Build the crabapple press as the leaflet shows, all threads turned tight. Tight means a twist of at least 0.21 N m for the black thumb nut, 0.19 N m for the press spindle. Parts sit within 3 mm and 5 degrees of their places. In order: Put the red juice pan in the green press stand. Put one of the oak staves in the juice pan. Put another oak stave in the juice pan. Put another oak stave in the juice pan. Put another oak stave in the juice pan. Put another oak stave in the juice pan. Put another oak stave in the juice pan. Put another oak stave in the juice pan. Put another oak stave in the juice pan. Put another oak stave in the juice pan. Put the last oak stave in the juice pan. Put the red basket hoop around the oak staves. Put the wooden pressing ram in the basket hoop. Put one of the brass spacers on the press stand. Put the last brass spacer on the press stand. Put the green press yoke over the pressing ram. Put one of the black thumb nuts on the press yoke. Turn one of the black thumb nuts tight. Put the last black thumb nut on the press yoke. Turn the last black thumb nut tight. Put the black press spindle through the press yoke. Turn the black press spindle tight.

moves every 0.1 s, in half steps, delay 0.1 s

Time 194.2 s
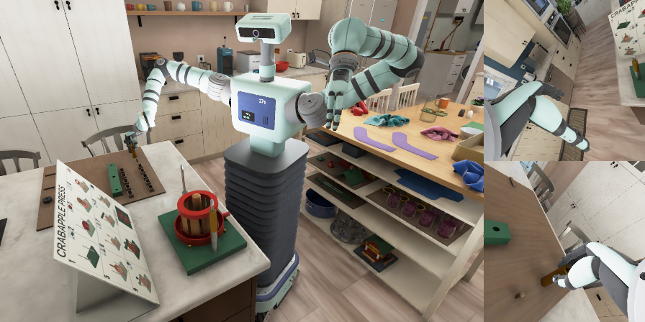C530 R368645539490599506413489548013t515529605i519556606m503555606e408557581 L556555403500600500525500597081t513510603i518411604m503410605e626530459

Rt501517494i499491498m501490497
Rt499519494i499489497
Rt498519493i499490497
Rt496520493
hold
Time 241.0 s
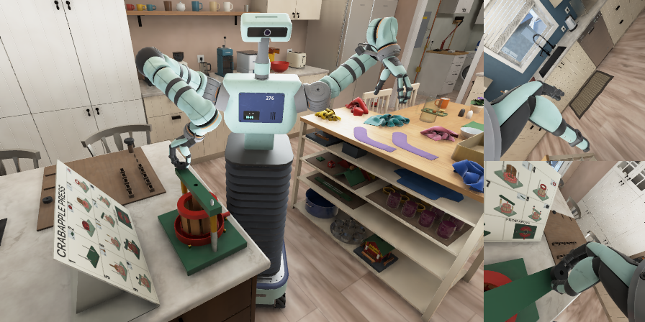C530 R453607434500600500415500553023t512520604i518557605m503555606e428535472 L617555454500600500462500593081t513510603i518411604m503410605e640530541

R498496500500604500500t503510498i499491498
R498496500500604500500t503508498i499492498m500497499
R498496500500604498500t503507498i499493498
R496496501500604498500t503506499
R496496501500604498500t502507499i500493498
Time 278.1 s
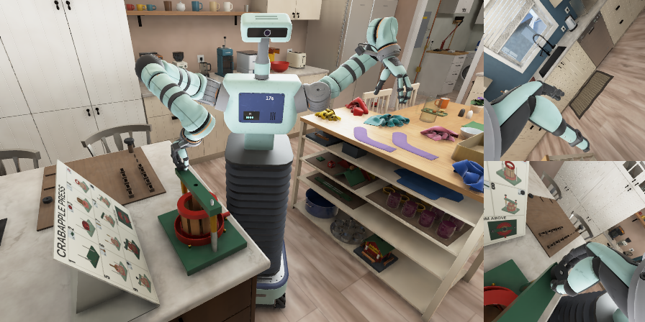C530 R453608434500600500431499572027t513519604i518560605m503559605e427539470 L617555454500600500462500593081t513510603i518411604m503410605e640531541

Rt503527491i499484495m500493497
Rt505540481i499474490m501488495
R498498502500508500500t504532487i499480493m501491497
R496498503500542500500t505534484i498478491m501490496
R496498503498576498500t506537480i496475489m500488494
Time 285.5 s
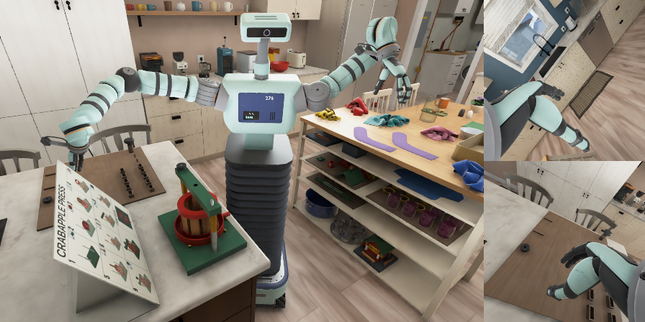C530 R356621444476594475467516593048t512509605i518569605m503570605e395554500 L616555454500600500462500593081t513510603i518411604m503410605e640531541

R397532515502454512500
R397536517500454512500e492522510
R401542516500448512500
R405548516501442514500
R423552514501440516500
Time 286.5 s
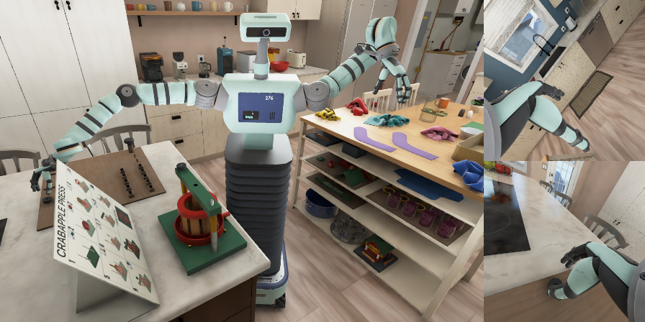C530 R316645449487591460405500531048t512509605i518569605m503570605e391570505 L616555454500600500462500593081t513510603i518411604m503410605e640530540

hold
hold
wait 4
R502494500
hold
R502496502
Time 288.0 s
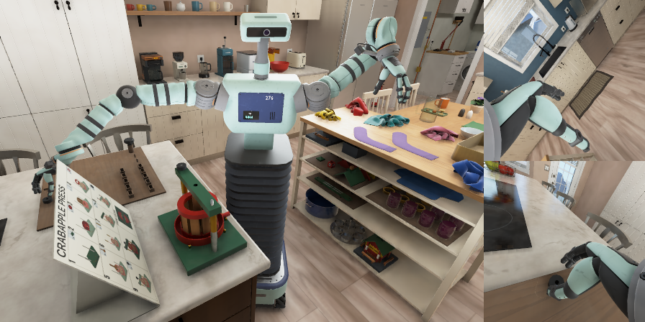C530 R316648449488591460405500530048t512509605i518569605m503570605e391572505 L616555454500600500462500593081t513510603i518411604m503410605e640530540

R502526502
R502518502
R500506502500500502500
hold
hold
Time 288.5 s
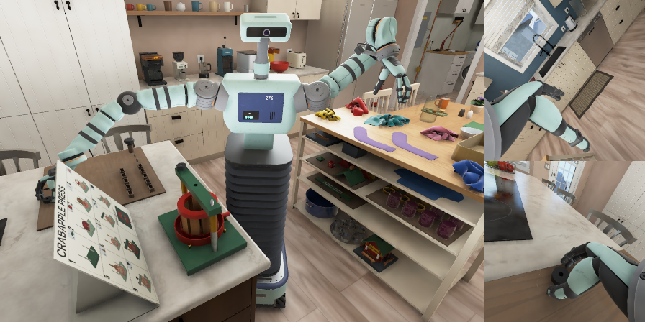C530 R317654449488591460405500530048t512509605i518569605m503570605e391577503 L616555454500600500462500593081t513510603i518411604m503410605e640530540

Rt501502500i500499500m500499500
Rt502515500i500492501m500493501
Rt501514501i502494502m499494502
Rt501513500i501494501m499493501
Rt501514499i501493500m500492500
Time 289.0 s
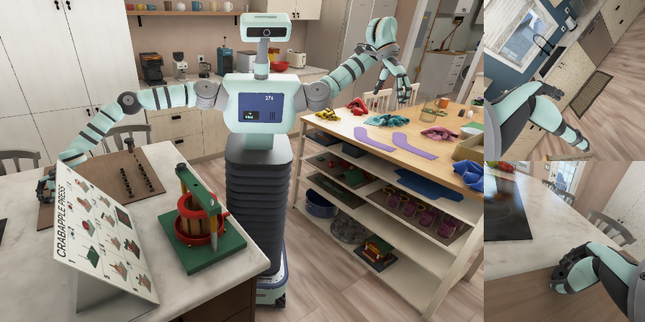C530 R317655449487591460405500530034t514519605i518565606m503565606e392577503 L616555454500600500462500593081t513510603i518411604m503410605e640530540

Rt502514498i499491499m500491499
Rt502515497i499492499m501491499
Rt501518496i499492500m501491499
Rt499519494
Rt498520494
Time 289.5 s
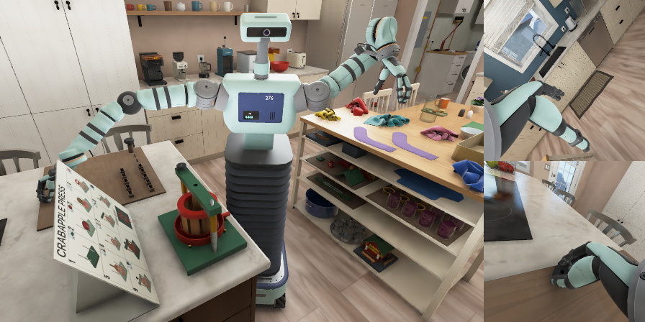C530 R317654449487591460405500530022t516526606i519560607m503561607e391577503 L616555454500600500462500593081t513510603i518411604m503410605e640530540

Rt496520494m500490498
hold
hold
R500480502
R504460501
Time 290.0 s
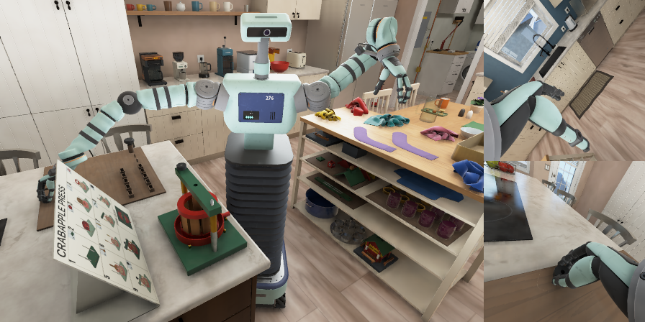C530 R317654449487591460405500530022t512527606i519560608m502563608e391577503 L617555454500600500462500593081t513510603i518411604m503410605e640530540

R516438501
R536424499
R559418499
R577422498
R588430494
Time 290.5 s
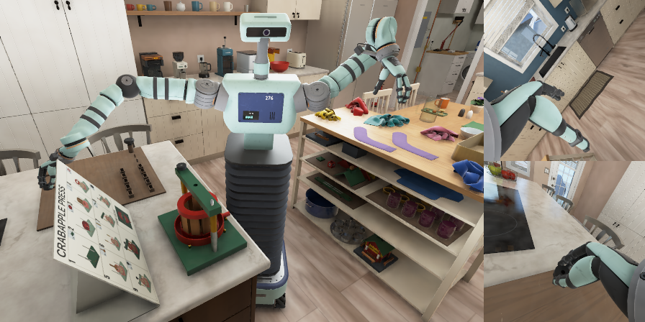C530 R324639449487591460405499530022t511528606i519560608m502563609e390562512 L616555454500600500462500593081t513510603i518411604m503410605e640530540

R594436492
R596440492
R596444492
R598446492
R598446492
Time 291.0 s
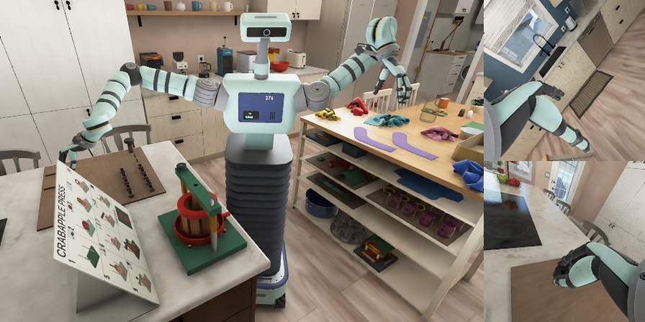C530 R351620446486590460405499530022t511528606i519560608m502563609e390554525 L616555454500600500462500593081t513510603i518411604m503410605e640530540

R598444492
R598444492
R598446492
R598446492
R598446492
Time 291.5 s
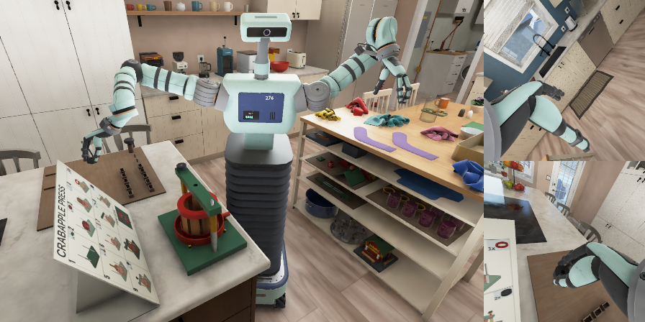C530 R377606444486590459405499530022t511528606i519560608m502563609e391551526 L616555454500600500462500593081t513510603i518411604m503410605e640530540

R598446492
R598446492e510482455
R598446492
R590448491
R580456493
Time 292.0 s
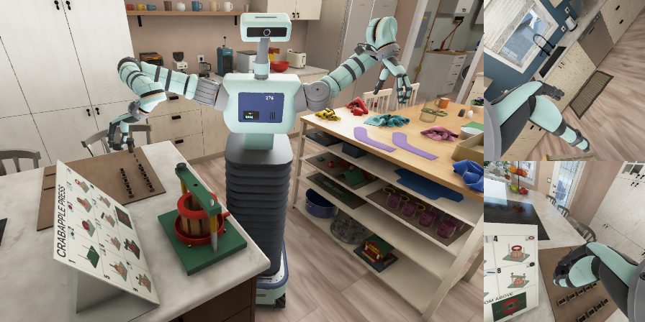C530 R404592442486590459405499530022t511528606i519560608m502563609e393548516 L616555454500600500462500593081t513510603i518411604m503410605e640530540

R562464496
R542474498e516478475
R520486500e510484488
hold
hold
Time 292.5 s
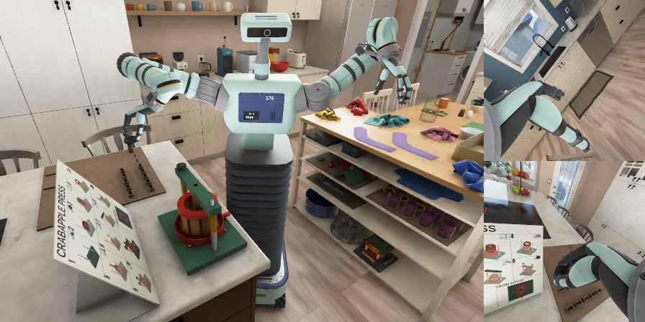C530 R416585441487591460405499530022t511528606i519560608m502563609e397542507 L617555454500600500462500593081t513510603i518411604m503410605e640530540

hold
hold
hold
R500498502
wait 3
B503504494
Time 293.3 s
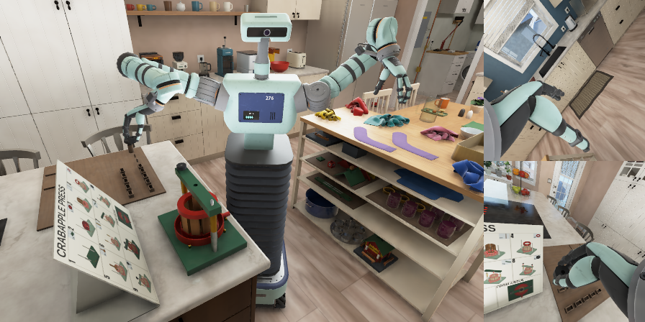C530 R416586441487591460405499530022t511528606i519560608m502563609e397542507 L617555454500600500462500593081t513510603i518411604m503410605e640530540

B509512482
B517520469
B523527457
B529533446
B534538438
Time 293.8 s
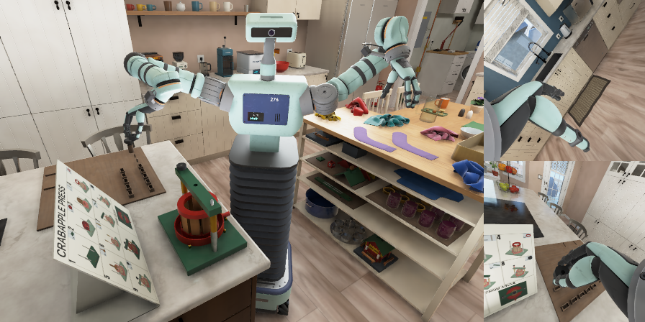C530 R415586445483590461408500540022t511528606i519560608m502563609e403542511 L616555437500600500473500596081t513510603i518411604m503410605e648531523

B538543431
B540545427
B541545425
B541545425
B539544428
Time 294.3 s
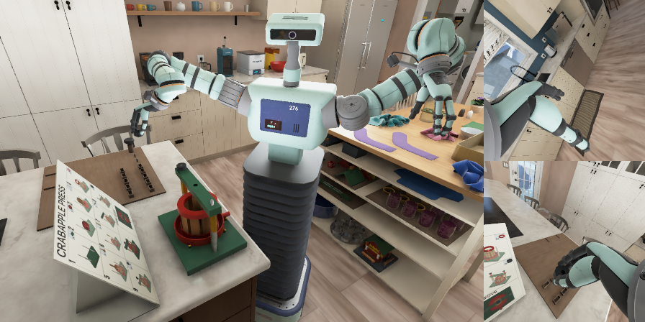C530 R416585453473591467422499563022t511528606i519560608m502563609e421542520 L608555390500600500499500600081t513510603i518411604m503410605e660530468

B536541433
B532536440
B527531450
B521525461
B515518472
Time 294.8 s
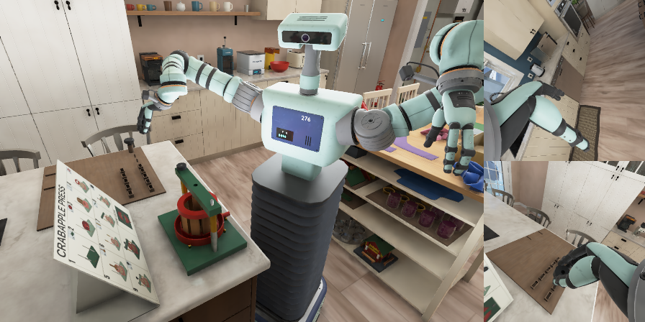C530 R418586458467591474437499578022t511528606i519560608m502563609e439542525 L592556356500600501521499598081t513510603i518411604m503410605e659530416

B508509485
hold
hold
hold
hold
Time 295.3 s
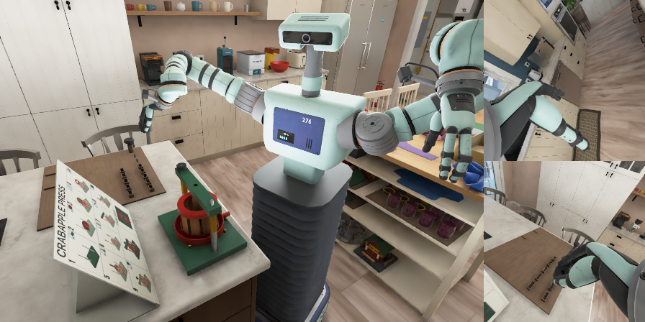C530 R418586461465591476442500581022t511528606i519560608m502563609e443542525 L586555350500600500526500597081t513510603i518411604m503410605e657530405

hold
hold
hold
hold
hold
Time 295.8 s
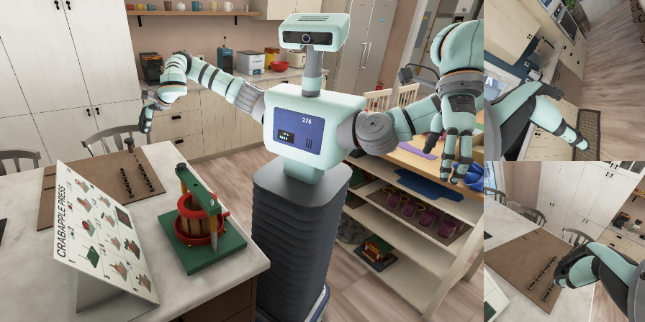C530 R418586460465591476442499581022t511528606i519560608m502563609e443542525 L586555349500600500526500597081t513510603i518411604m503410605e657530405

R513498492500492500500
R527498472500480500500e499490486
R544498455500468500500e500486480
R558496440500458500500
R568498430500450500500
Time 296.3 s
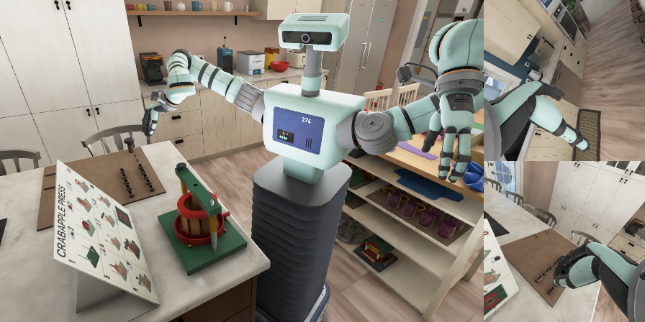C530 R425586453470591470428499569022t511528606i519560608m502563609e443541522 L586555350500600500526500597081t513510603i518411604m503410605e657530405

R571498426498444498500
R573498423498440498500
R573498423500436498500
R571500424500432498500
R571498422498428498500
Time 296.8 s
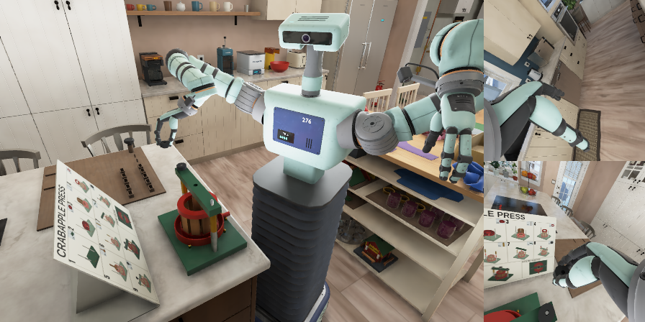C530 R445587431490591460402499521022t511528606i519560608m502563609e441539511 L586555350500600500526500597081t513510603i518411604m503410605e657530405

R569498424498428498500
R564498429498426498500
R559498434498426498500
R557498436498428498500
R562500429498432498500
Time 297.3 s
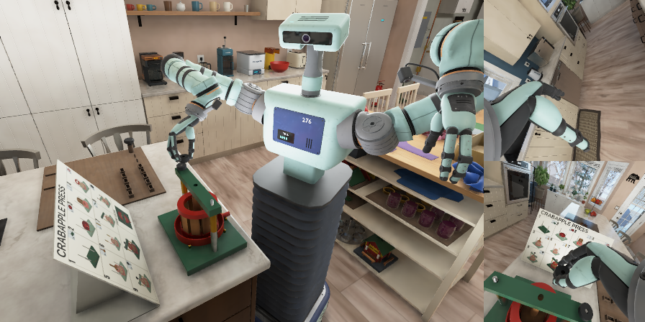C530 R464587411519591463411500455022t511528606i519560608m502563609e439543503 L586555350500600500526500597081t513510603i518411604m503410605e657530405

R565506425498436498500
R564516427498434498500
R557528434498430500500
R538536454498434498500
R521540474498442498500
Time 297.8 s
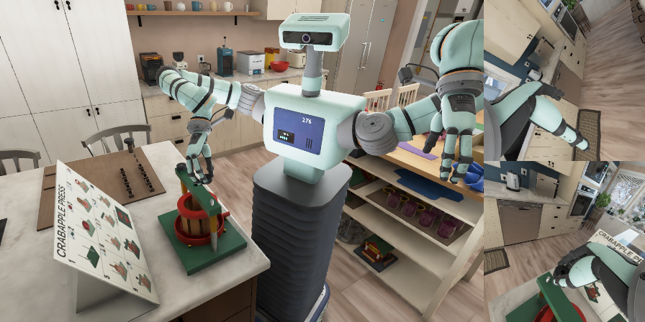C530 R481593392537591482455501411022t511528606i519560608m502563609e437550488 L586555349500600500526500597081t513510603i518411604m503410605e657530405

R508536490498460498500
R500530500498478498500
R498516502
hold
hold
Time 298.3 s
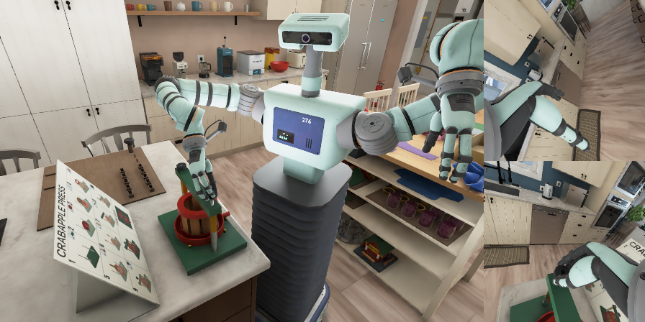C530 R483601390542590491479500402022t511528606i519560608m502563609e436558484 L586555350500600500526500597081t513510603i518411604m503410605e657530405

R502504500498500502500
R502510498497500505500
R502512500
R500512502
R500514502
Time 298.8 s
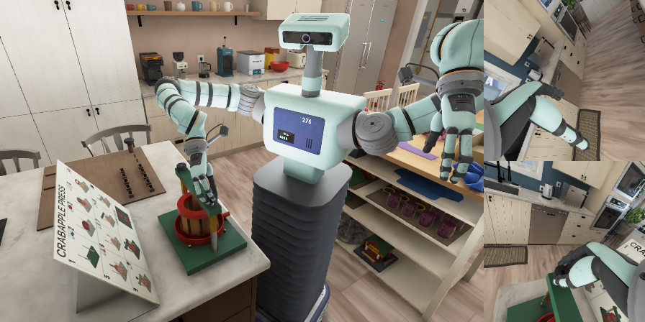C530 R483603389540591490479498402022t511528606i519560608m502563609e436559483 L586555349500600500526500597081t513510603i518411604m503410605e657530405

R500512502
R501506504
hold
hold
hold
R503504504502544502500
